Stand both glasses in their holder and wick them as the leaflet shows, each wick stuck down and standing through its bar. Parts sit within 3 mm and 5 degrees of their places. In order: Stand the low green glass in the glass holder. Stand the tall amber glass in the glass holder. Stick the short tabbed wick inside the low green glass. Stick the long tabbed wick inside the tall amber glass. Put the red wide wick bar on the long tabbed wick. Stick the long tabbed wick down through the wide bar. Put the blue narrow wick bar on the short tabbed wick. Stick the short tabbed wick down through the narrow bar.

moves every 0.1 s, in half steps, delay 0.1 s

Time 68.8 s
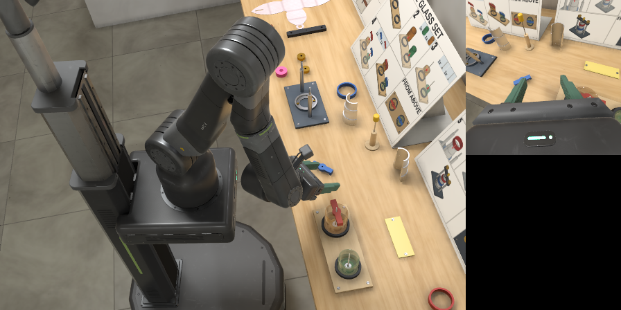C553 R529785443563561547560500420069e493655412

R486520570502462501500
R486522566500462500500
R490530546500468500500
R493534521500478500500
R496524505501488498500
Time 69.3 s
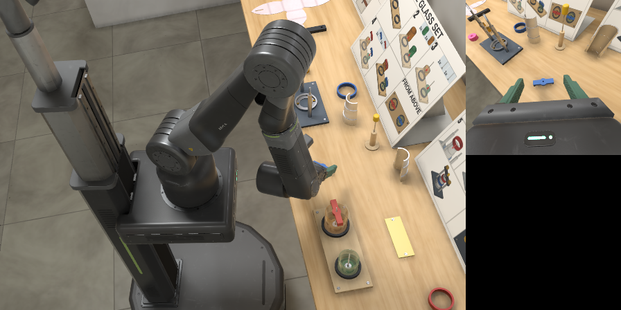C553 R527792457547561563580500440082e504660416

hold
R498500499500500500500
hold
hold
R505516509
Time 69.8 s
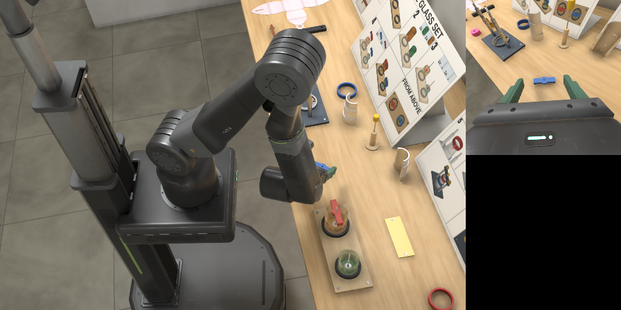C553 R526794457546561565582500443082e508664414

R512532518500502500500
R513538521
R512534518
R510530517
R509526515
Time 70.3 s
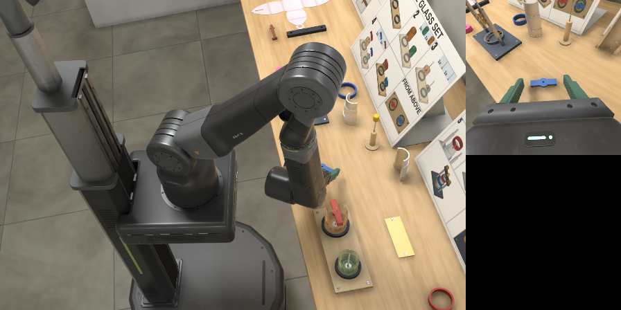C553 R530803462546561565581500442082e519674414

R503516508
R498506504
hold
R497498501500500500460
R498498499500500500460
R498498499500500500460
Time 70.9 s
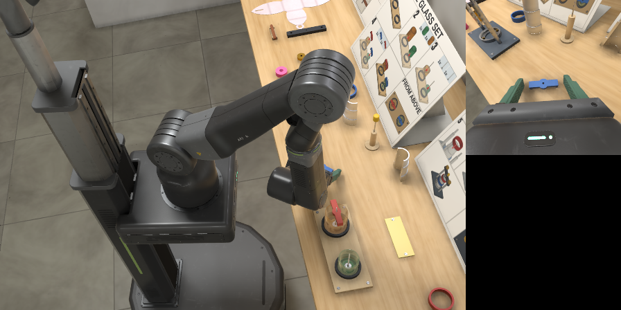C553 R530805463546561565581500442082e521677414

hold
R499498502498500499460
R499500502498500499460
R497500501500500500490
R498500499500500500490
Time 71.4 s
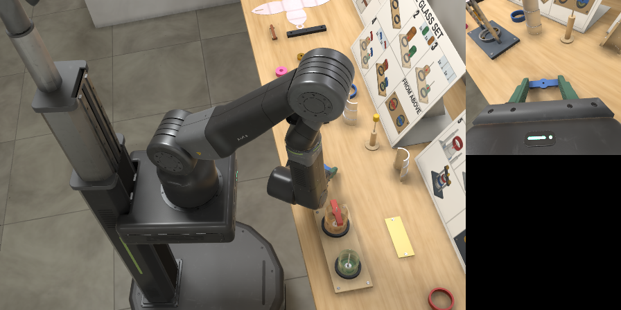C553 R531805463546561564581500442059e521677415

R497500501500500500490
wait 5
R500480496500502500500
R500458489500504500500
R503440471500510500500
R506432450500518500500
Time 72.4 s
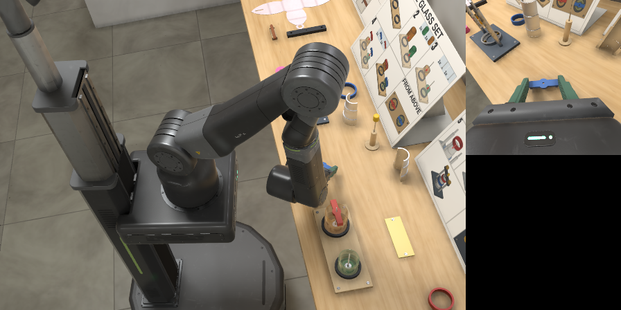C553 R531801462547561564580500441059e517672416

R507424436500522500500
R508422428498524499500
R510430420498528499500
R511442411500530500500
R513458401500530500500
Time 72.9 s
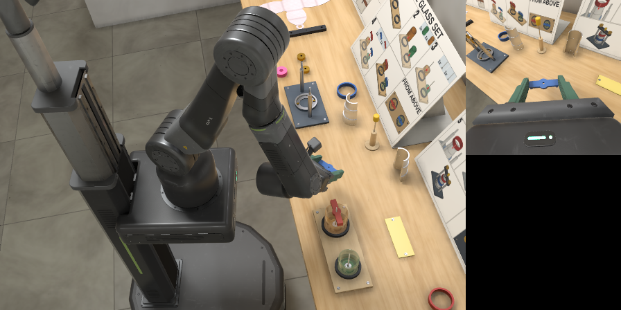C553 R533780441560561551564500424059e485649418

R512476394500530500500
R513492391500530500500
R514502389498530499500
R511512390498532499500
R510518392500534500500
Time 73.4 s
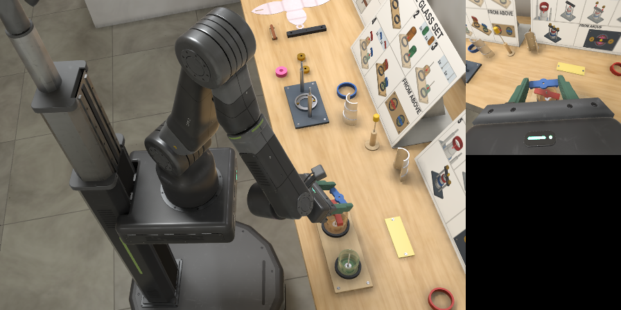C553 R536776415571561535544500410059e478648412

R509522400500534500500
R508524412498530499500
R506520433498524499500
R503514456500516500500
R502508479500508500500
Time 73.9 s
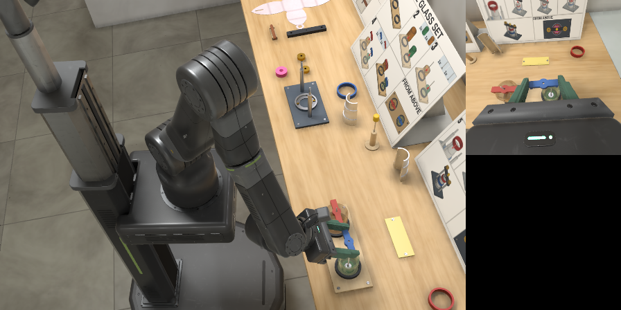C553 R538781389578561513516500401059e479654398

R500502496498504499500
R499498502
hold
hold
hold
hold
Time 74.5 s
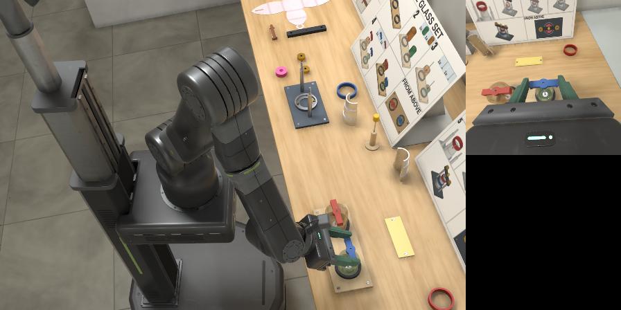C553 R539782387579561511514500401059e479654397

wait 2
R500506504502500501500
R500514506504500502500
R498518504502500501500
R497518501498500499500
R499518502
R499518502
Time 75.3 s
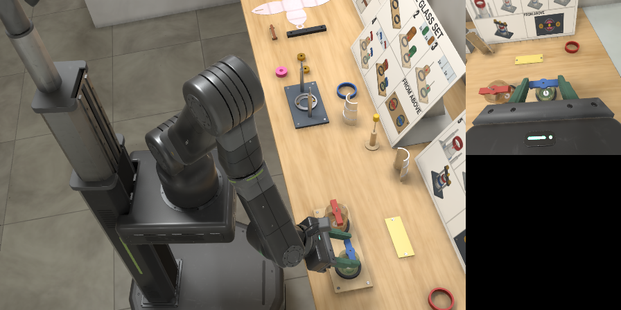C553 R538786388579561511514501401059e481657394

R499518502
R499518502
R499518502
R499516502
R499510502
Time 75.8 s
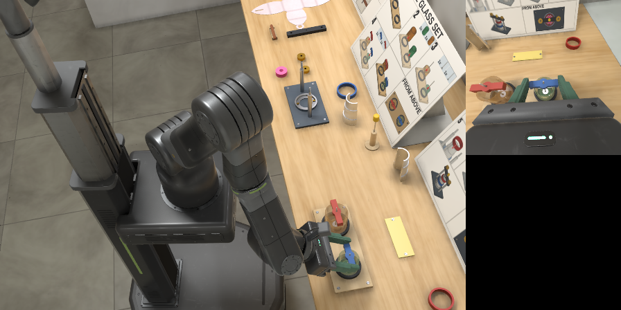C553 R539791388579561511513500401059e484661389

hold
hold
R499500502499500502515
R499500502499500502514
hold
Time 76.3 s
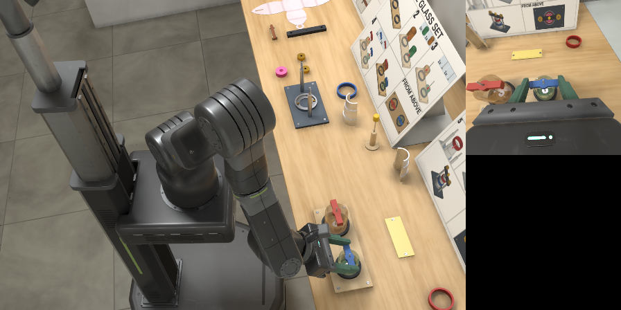C553 R539792388578561511514500401060e484662388

hold
hold
hold
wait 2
R499492502498500499500
R499486502496500498500
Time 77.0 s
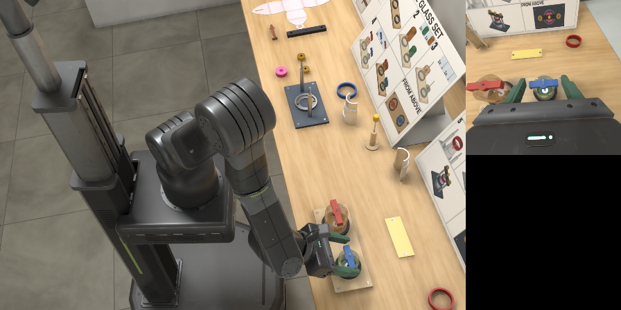C553 R539792388578561511514500401073e484662388

R499484502498500499500
R497486501502500501500
R497490501
hold
hold
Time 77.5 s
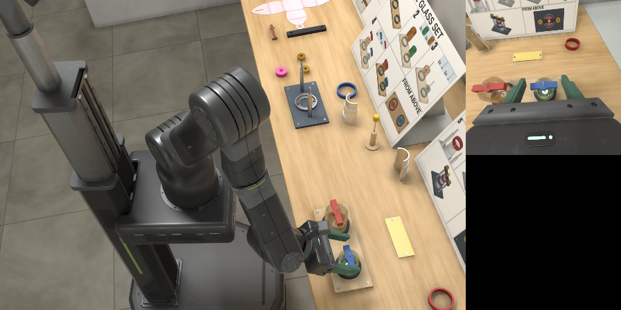C553 R538789388578561511514500401073e483659391

hold
R499500502500500500460
R499500502500500500460
R499498502500500500460
hold
R499498502500500500460
R499500502500500500463
hold
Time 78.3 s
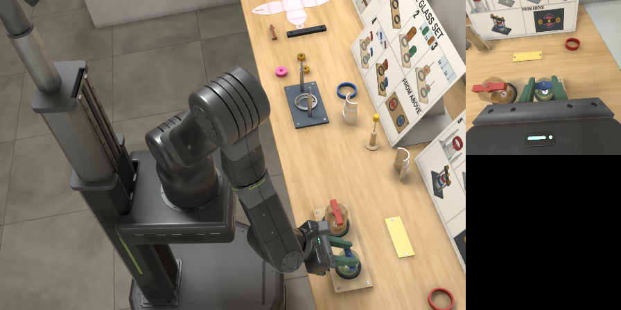C553 R538789388578561511514500401033e483659391

hold
hold
hold
hold
R501500503
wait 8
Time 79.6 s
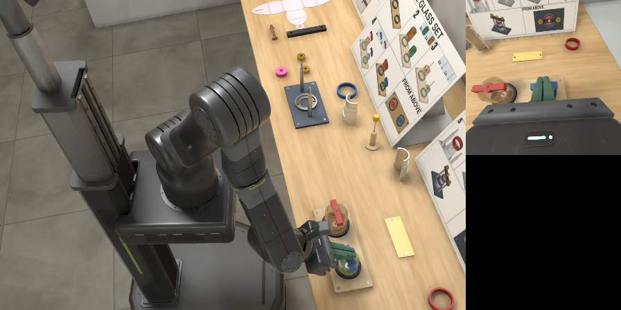C553 R539789388578561511514500401001e483659391

hold
hold
R499486502
R499476502
R498480504
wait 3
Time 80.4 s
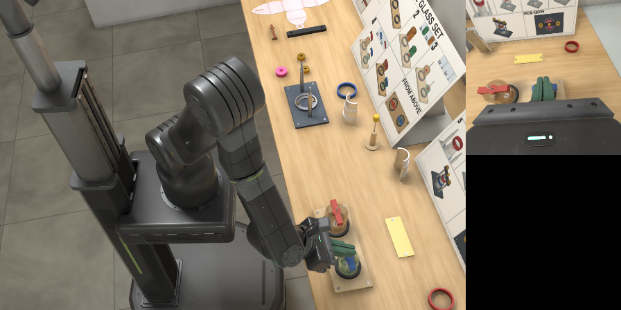C553 R539786388578561511514500401001e481657394

R499508502
R497516501
R498516499
R499508502498500499519
hold
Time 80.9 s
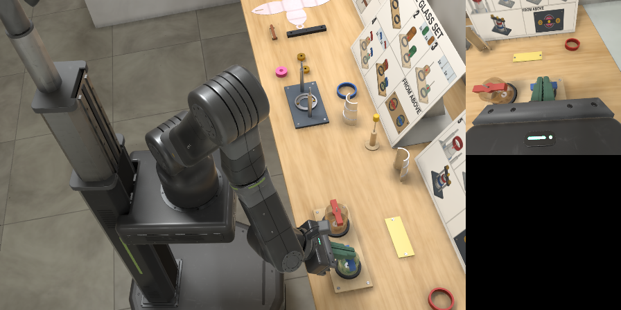C553 R538789387578561511514500401001e482659391

hold
hold
hold
hold
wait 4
R499500502503500499500
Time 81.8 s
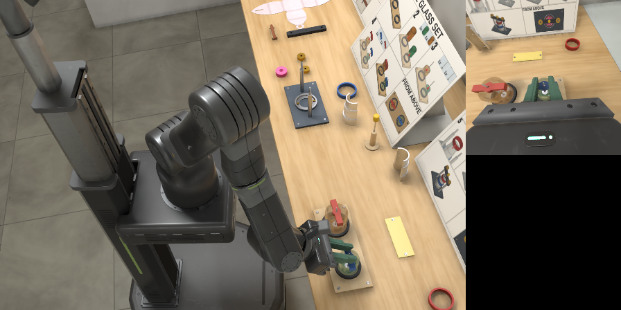C553 R538789388578561510514499401020e483659391

R499500502504500500500
R499500502502500501500
R499498502498500499500
hold
R499498502498500499500
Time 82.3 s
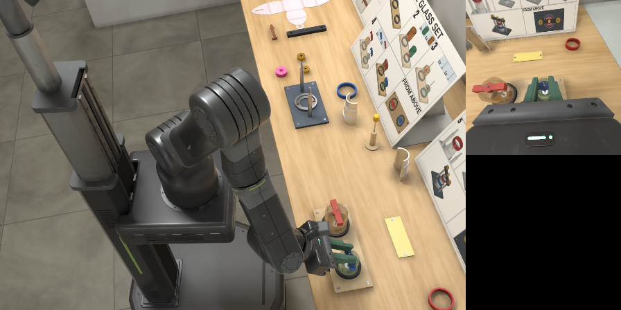C553 R538789388579561511514501401020e483660391

hold
hold
R499500502500500500480
hold
hold
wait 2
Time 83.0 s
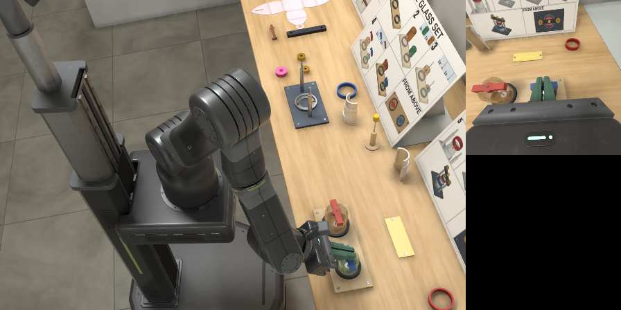C553 R538789388579561511514500401002e483660391

hold
hold
hold
R501500503
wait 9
R499488502
R499476502
R497478503
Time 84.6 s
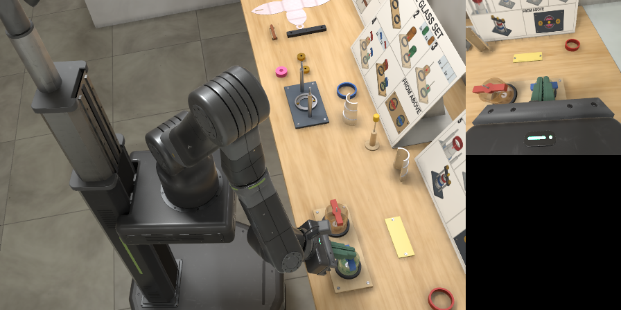C553 R539788387579561511514500401001e482659391

hold
hold
hold
R502508501
R502514501
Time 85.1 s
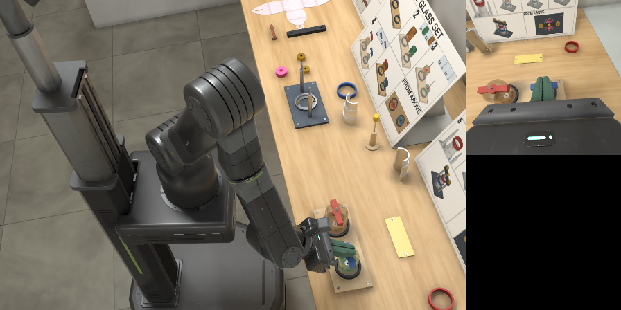C553 R538786388579561511514500401001e481657394

R499510502
hold
hold
R499500502
hold
hold
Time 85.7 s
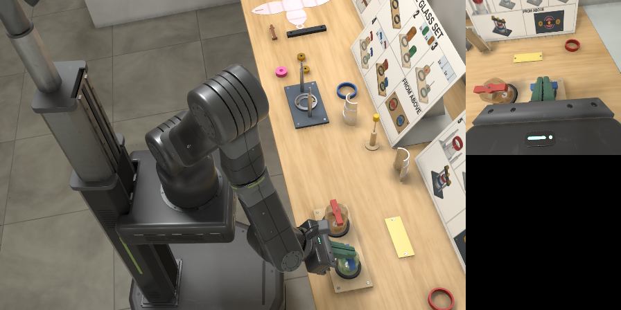C553 R539788388579561511514500401001e482659392

R499498502500500500519
hold
hold
hold
hold
hold
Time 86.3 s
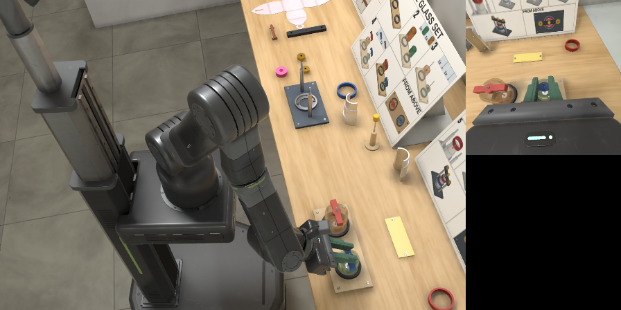C553 R539788387579561511514500401020e482659392

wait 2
R495480502
R487458501500500500508
R472438499
R463426495500500500516
R458422496
R460428496500500500504
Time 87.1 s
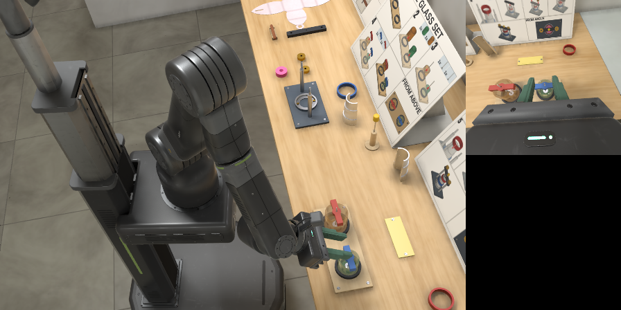C553 R532774387579561511514500401036e469647406

R468444498
R478462500
R489480500
hold
hold
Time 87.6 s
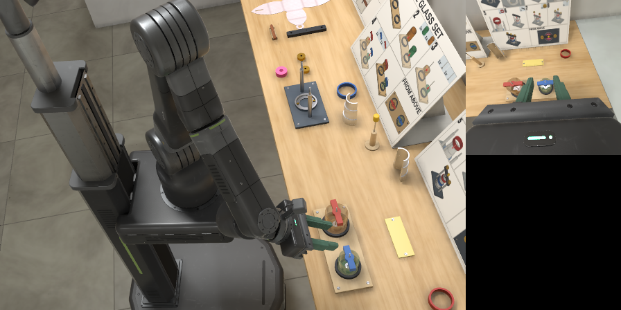C553 R526763386579561511514500401040e461642416

hold
hold
hold
hold
hold
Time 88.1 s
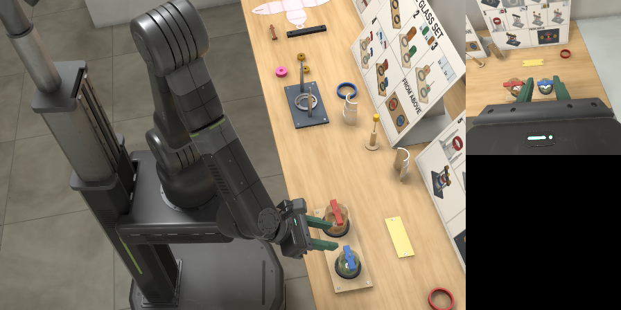C553 R526763386579561511514500401040e461642416

hold
hold
hold
hold
hold
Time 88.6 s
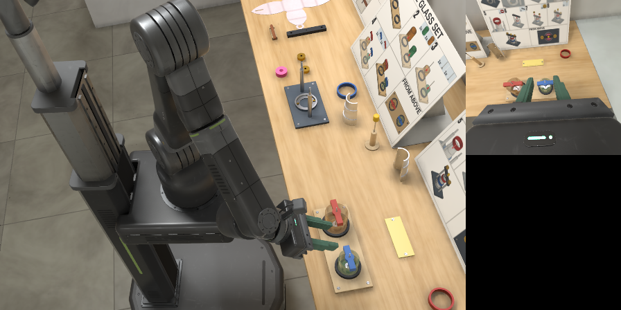C553 R526763386579561511514500401040e461642416

done
